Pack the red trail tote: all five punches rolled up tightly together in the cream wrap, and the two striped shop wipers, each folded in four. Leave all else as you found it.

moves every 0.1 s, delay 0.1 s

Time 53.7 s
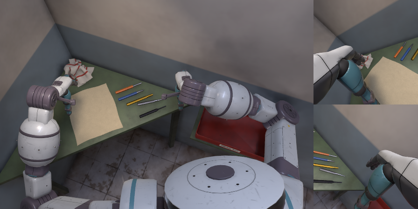C565 R524764387500600499500501600119t521486652i530630654m506630655e628761356 L402768384500600500500500400119t521513652i530370654m506370654e385782270

hold
R502500500 L502500501
R505500500e506497499 L505500502 B500502503
R510500500500501500500e510496497 L510500504500501500500 B501504505
R514500499500502500500e513497495 L513500506500502500500 B501506508
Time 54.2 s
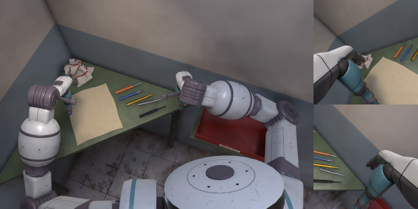C565 R525764387500600499500501600119t521486652i530630654m506630655e629761356 L403767384500600500500500400119t521513652i530370654m506370654e384782270

R518500499500503500500e517498493 L517501508500503500500 B501507510
R522501498500503500500e520499492 L522501510500503500500 B501509513
R526499498500503500500e523499490 L527500511500503500500 B502511515
R530500498500503500500e526499487 L530500512500503500500 B502512517
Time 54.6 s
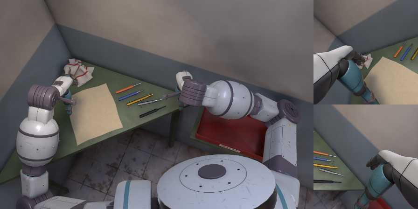C565 R525764387500600499501501600119t521486652i530630654m506630655e629760357 L403768384500600500499500400119t521513652i530370654m506370654e381781270

R532499499500504500500 L532500514500504499500 B502513519
R535501498499504499500 L535501515500504499500 B502514521
R538500497499504499500 L537500516501504500500 B503516522
R540500497500504500500 L539500516501504500500 B503516522
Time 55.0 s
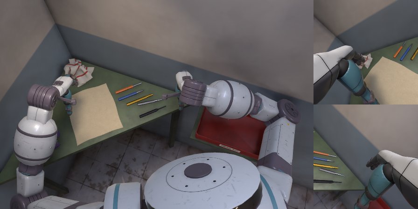C565 R525764387500600499500501600119t521486652i530630654m506630655e629760357 L403768384500600500500500400119t521513652i530370654m506370654e375780271

R540500498500505500500e538495479 L540500517500505499500 B503517523
R541500498500505500500e538493478 L541500517500505499500 B502517524
R541499497500505499500e537491478 L541500517500505500500 B502517524
R540500497500505499500 L540500517500505500500 B502516523
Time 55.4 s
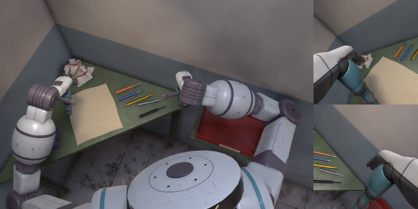C565 R525764388500600499500501600119t521486652i530630654m506630655e630758356 L403768384500600500500500400119t521513652i530370654m506370654e369781274

R540500497500504500500 L539499517500505500500 B503516523
R539500498499504500500 L539500516500504499500 B503516522
R536500498499504500500 L536500515500504500500 B503515521
R533500498500504500500 L533501514500504500500 B502514519
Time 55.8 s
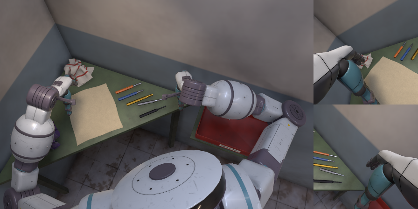C565 R525764388500600499500501600119t521486652i530630654m506630655e631755354 L403768384500600500500500400119t521513652i530370654m506370654e365783277

R531500498500504500500 L530500513501504500500 B502513518
R528499498500503500500 L528499512501503500500 B501511516
R524499498500503500500 L524499510500503500500 B501509514
R520500499 L520500508 B501508511
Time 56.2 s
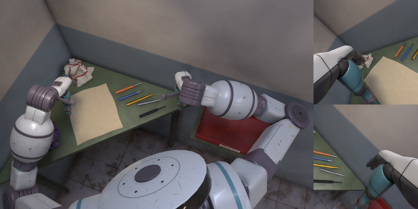C565 R524764387500600499500501600119t521486652i530630654m506630655e632751350 L402768384500600500500500400119t521513652i530370654m506370654e362784279

R516500500500502500500e516489488 L515500507500502500500 B501506509
R510500500 L510500505 B501505506
R505500499 L506500503 B501503504
R503500500
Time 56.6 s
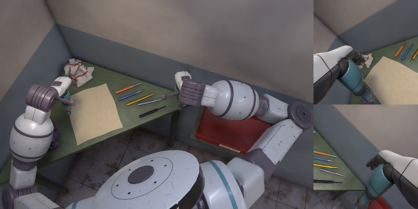C565 R524764387500600499500501600119t521486652i530630654m506630655e633747348 L402767384500600500500500400119t521513652i530370654m506370654e361785280

hold
R501500500
hold
hold
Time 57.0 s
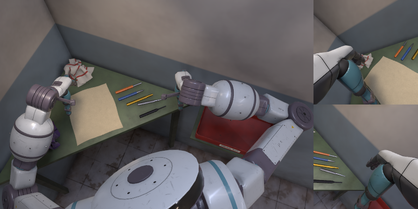C565 R524764387500600499500501600119t521486652i530630654m506630655e634747348 L402768384500600500500500400119t521513652i530370654m506370654e361785280

hold
R494506501500498500500t500502501i500498501m500497500 L494502492t500498501i500502501m500503500
R487514501500495500500t500503501m500499500 L488503483500499500500t500496501m500501500
R478523501500492500500t500511503i500493502m500496501 L479505471t500488503i500508502m500504500
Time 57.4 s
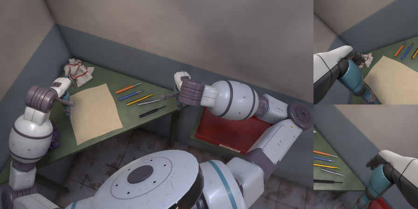C565 R523766388500600499498501600119t521488652i530628654m506629654e633747348 L401768382500600500500500400119t522512652i530372654m506371654e360785279

R472527502501490500500t500505501i500497500m500497500 L473506464500499500500t500495501i500503501
R469530502501489500500t500506500i500495500m500494500 L470508460500498500500t500495500i500505500m500506500
R469531502501489500500t500506499i500494499m500493499 L470507460t500495499i500506499m500507500
R470532502500489500500t500509499i500491500m500491500 L471507460t500492499i500509499m500509500e490498446
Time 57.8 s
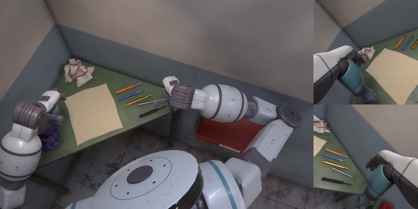C565 R511777388500600500484501599106t522496654i530621655m506624655e627755350 L390771367499600501503501400105t522503654i530379655m506377654e355785261

R470532502500489500500t500510500i500491500m500490500 L472507460499498499500t500490499i500509499m500510500e494498447
R470531503501489501500t500510500i500490500m500489500 L472508460t500490500i500509500m500511500e497498447
R471530502501489501500t500510500i500490500m500489500 L471507462499498500500t500490500i500510500m500511500e500498449
R476525502500491501500t500510500i500490500m500489500 L476506468t500490500i500510500m500511500e503500460
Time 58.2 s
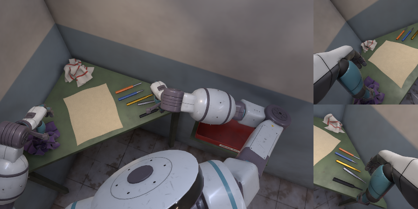C565 R499790389500600500468500595080t521509653i530609655m506610654e620763352 L378774350500600501505501400080t522491653i530391655m506390654e352784238

R482518502500493500500t500510500i500490500m500490500 L483504477t500497500i500505500m500510500
R490510501t500509500i500489500m500490500 L492503489t500497500i500505500m500505500
R497504501501499501500t500508500i500489500m500489500 L497501497t499500500i500501500m500501500
Rt500508500i500495500m500490500 Lt500492500i500506500m500502500
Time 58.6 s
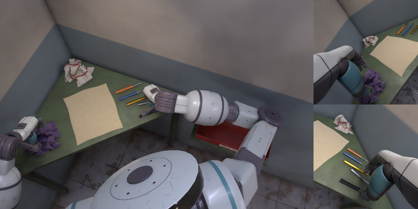C565 R492796390501600500460501592055t521521653i530595655m506597654e615768353 L372775342500600500505500400065t522485653i530400655m506400654e353785225

Rt500502500i500495500m500495500 Lt500499500i500501500m500501500
Rt500503500m500497500 Lt500498500i500501500m500501500
Rt500505499i500495499m500498499 Lt500501500
R500501500t501510498i500493499m500496499
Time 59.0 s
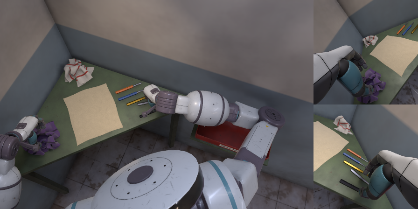C565 R492796390500600500460500592040t521527653i530588654m506588654e616768353 L372775342500600500505500400060t521482653i530402655m506401654e353785225

R499505499t500501500i500499500m500499500
R497510497t500501500i500499500
R494516496t500506499i500496499m500498500e497505499
R492519495500499500500t500501500i500499500m500498500
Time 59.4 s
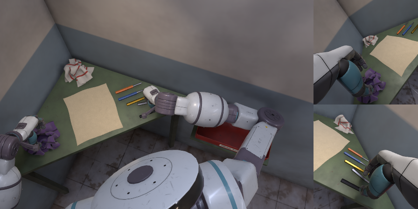C565 R491799389500600500460500592034t522531653i530585654m506587654e616769352 L372775342500600500505500400060t521482653i530402655m506401654e353785225

R492520495t500502500i500499500m500499500
R492522495t499497501i500502501
R495522497t500499500i500501500
R497522497t500504500i500497500m500498500
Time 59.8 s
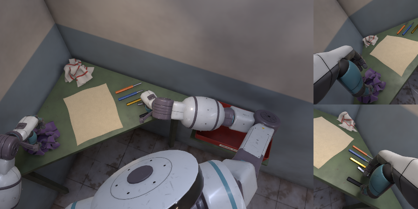C565 R488808387500600500460500591031t522533653i530584654m506585654e614773351 L372775342500600500505500400060t521482653i530402655m506401654e353785225

R499518499t500500501i500501500m500501500
R499513499500499500500t500503500i500498500m500499500
R500506500t500497500i500502500
R500502500
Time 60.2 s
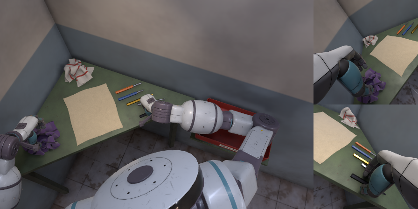C565 R487815387500600500459500591029t522535653i530583654m506585654e614776349 L372775342500600500505500400060t521482653i530402655m506401654e353785225

hold
hold
R500501500t500501500i500499500m500499500
R500502500t500503500m500500501
R500503500t500509498i500496499m500498499
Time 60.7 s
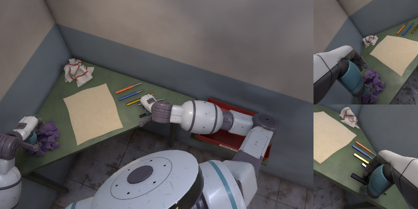C565 R488815387500600500459500591031t522532653i530584654m506584654e614776348 L372775342500600500505500400060t521482653i530402655m506401654e353785225

R500503500t500501500i500499500m500499500
Rt500502500i500499500m500498500
Rt501507499i500496500m500497500
Rt500497501i500502501m500501501
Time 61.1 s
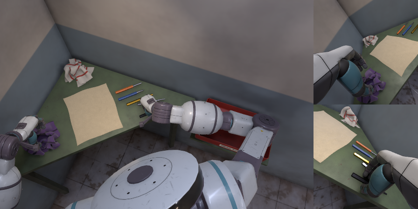C565 R488816387500600500459500591025t522537652i530582654m506582654e614777348 L372775342500600500505500400060t521482653i530402655m506401654e353785225

Ri500502501m500501501
Rt499497501i500500501m500499500
Rt500504500i500495500m500494500
Ri500494500
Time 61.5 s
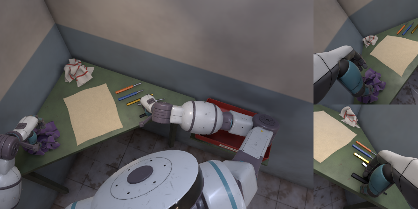C565 R488816387500600500459500591025t522536653i530581655m506581655e614777348 L372775342500600500505500400060t521482653i530402655m506401654e353785225

Rt500505500i500493500m500495500
Rt500504500i500494500m500494500
Rt500504500i500493499
Rt500504500i500493499m500494499
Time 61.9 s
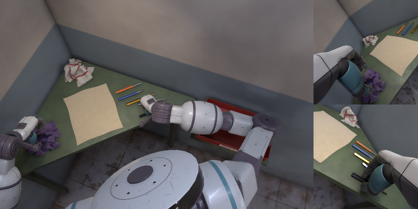C565 R488816387500600500459500591011t522542653i530573655m506573655e614777348 L372775342500600500505500400060t521482653i530402655m506401654e353785225

Rt500499500i500499500m500497500
Rt500505498i500497499m500498499
Rt500506498m500499499
Rt500507499i500495499m500498499
Rt500506499
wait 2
R500498500
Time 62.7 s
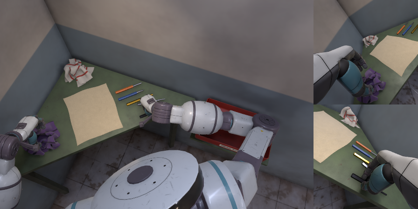C565 R488816387500600500459500591007t522543653i530570655m506571655e614777348 L372775342500600500505500400060t521482653i530402655m506401654e353785225

R499494501
R499489501t500507498i500495498m500497499
R498487501
R499488500e498494506
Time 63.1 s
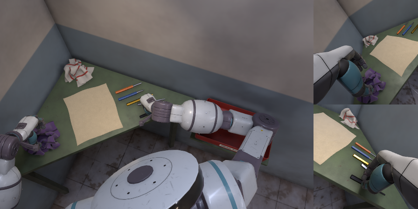C565 R487813387500600500459500591000t522549652i530566654m506568654e613776349 L372775342500600500505500400060t521482653i530402655m506401654e353785225

R499491500t500502500i500498500m500499500
R500495500t500498502i500500501m500498501
R499498500t500500502i500498501m500497501
Rt500503501
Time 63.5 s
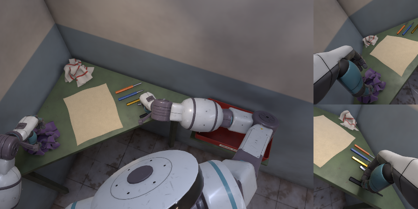C565 R487810387500600500459500591000t521548653i530566654m506567654e613775350 L372775342500600500505500400060t521482653i530402655m506401654e353785225

Rt501506498i500496499m500498499
Rt501513496i500492497m500496498
Rt501510496i499493497
Rt501509497i499495498
Rt500498501i499508502m501495495
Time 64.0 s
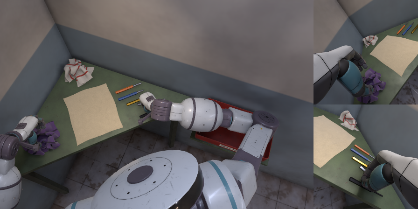C565 R487810387500600500459500591000t521551653i530565655m506562653e613775351 L372775342500600500505500400060t521482653i530402655m506401654e353785225

Rt500475505i499531505m502486477
Rt498459504i495553501m502487455
Rt498451499i495548496m502496454
Rt502465496i494527495m501506468
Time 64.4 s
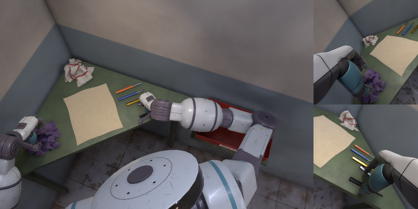C565 R487810387500600500459500591037t520520658i526608659m508547616e613775351 L372775342500600500505500400060t521482653i530402655m506401654e353785225

Rt502474495i496515496
Ri498510497m500503494
hold
hold
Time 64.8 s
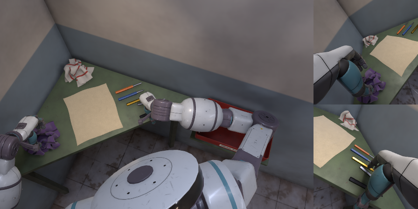C565 R487810387500600500459500591083t521488652i522628653m509554593e613775351 L372775342500600500505500400060t521482653i530402655m506401654e353785225

R501502500t500505501i500497501
R501504500t500509501i500493502
R502506500t500511501i500491502
R502507501t500511500i500490500
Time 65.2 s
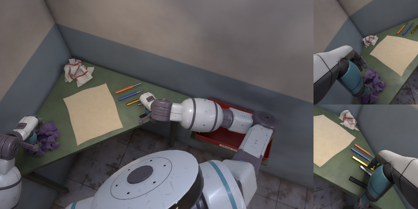C565 R487811387500600500459500591075t522494653i522624655m509555593e613775350 L372775342500600500505500400060t521482653i530402655m506401654e353785225

R502507501t500511500i500490500
R502505500t499511500i499490500
Rt500509499i500490500
R500501500t501510493i500490495
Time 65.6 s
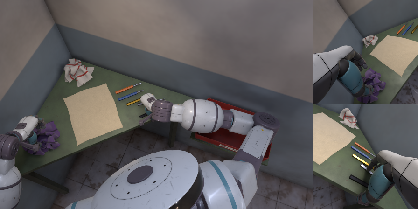C565 R488813387500600500459500591054t521508653i521610655m509555593e614775349 L372775342500600500505500400060t521482653i530402655m506401654e353785225

Rt502511486i501490490
Rt502509484i502491486
Rt501506488i502492486
Rt501506493i502492491
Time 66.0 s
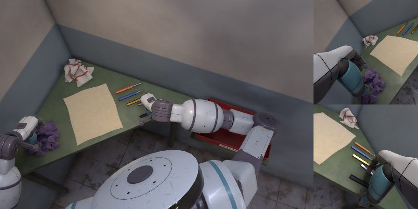C565 R488813387500600500459500591032t524522638i523595642m509555593e614775349 L372775342500600500505500400060t521482653i530402655m506401654e353785225

Rt500508497i501491496
Rt500509499i501491499
Rt500507500i501494500
hold
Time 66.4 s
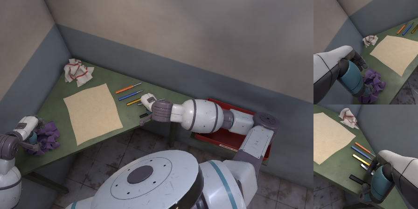C565 R488813387500600500459500591018t524531634i525584635m509555593e614775349 L372775342500600500505500400060t521482653i530402655m506401654e353785225

Rt500500499i500499500
Rt500500499
Rt500498499i500498499
Rt501502499i501496498m500500498
Rt500502501i500500499m499500500
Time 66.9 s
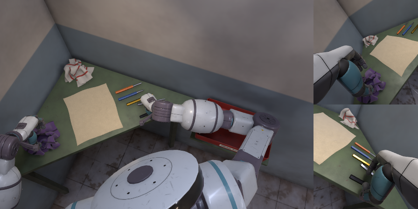C565 R488813387500600500459500591015t524533633i526582635m509555593e614775349 L372775342500600500505500400060t521482653i530402655m506401654e353785225

Rt500502500i500499500m500499500
Rt500500501i500502501m500500501
Ri500501501
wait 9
R502502500
R503505501
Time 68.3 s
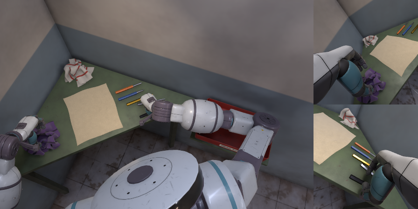C565 R488813387500600500459500591013t524535633i526581635m508554593e614775349 L372775342500600500505500400060t521482653i530402655m506401654e353785225

R504508501
R505511501
R504513501
R502513500
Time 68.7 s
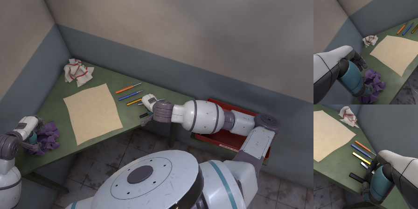C565 R489816387500600500459500591013t524534633i526581635m508554593e615776347 L372775342500600500505500400060t521482653i530402655m506401654e353785225

R500511500
R500508500
R500504500
hold
